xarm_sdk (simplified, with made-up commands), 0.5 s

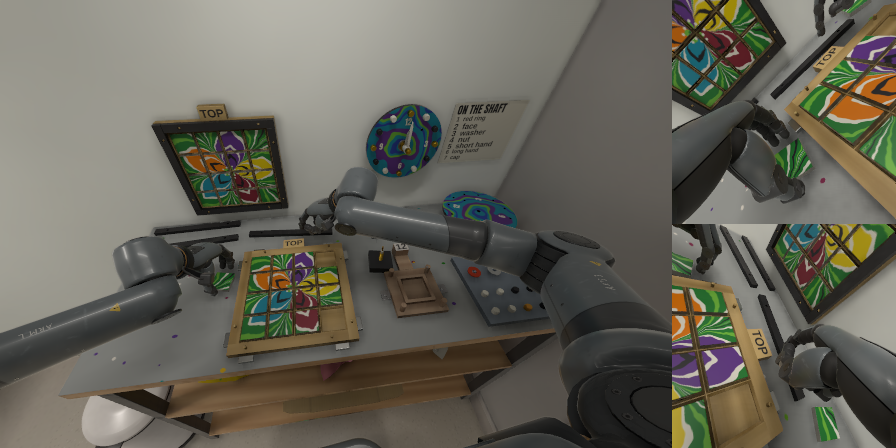R 606 -76 52, -1 -1 -100, 82 58 -1, 0, tips 35 77 94, 30 110 121, 6 40 64, -13 37 59. L 539 187 27, 1 0 -100, -96 29 -1, 59, tips 17 -9 124, 27 -85 125, 6 -84 125, -13 -40 66. Base. Camera 131 -17 547, 71 -15 -69, -21 -98 0
right.set_servo_cartesian([605.6, -75.6, 51.7, -179.6, 0.1, 125.1])
right.set_gripper_position(0)
right.move_thumb(35.5, 77.3, 94.2)
right.move_index(29.5, 110.0, 120.8)
right.move_middle(5.6, 40.2, 64.5)
right.move_ring(-13.0, 37.1, 59.0)
left.set_servo_cartesian([539.0, 187.3, 27.5, -179.6, 0.3, -107.1])
left.set_gripper_position(525)
left.move_thumb(16.5, -8.7, 123.6)
left.move_index(27.0, -84.9, 124.9)
left.move_middle(5.6, -84.1, 124.9)
left.move_ring(-13.1, -40.1, 66.3)
base.move(0.0, 0.0, 0.0)

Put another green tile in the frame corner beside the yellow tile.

right.set_servo_cartesian([605.9, -75.7, 51.5, -179.6, 0.1, 125.1])
right.move_thumb(35.4, 77.3, 94.8)
right.move_index(29.5, 110.5, 120.3)
right.move_middle(5.6, 39.5, 64.8)
right.move_ring(-12.9, 37.1, 58.9)
left.set_servo_cartesian([538.1, 186.9, 14.5, -179.6, 0.3, -107.1])
left.set_gripper_position(523)
left.move_thumb(16.4, -8.7, 123.6)
left.move_index(26.9, -85.1, 124.9)
left.move_middle(5.6, -84.3, 124.9)
left.move_ring(-13.2, -40.0, 66.1)
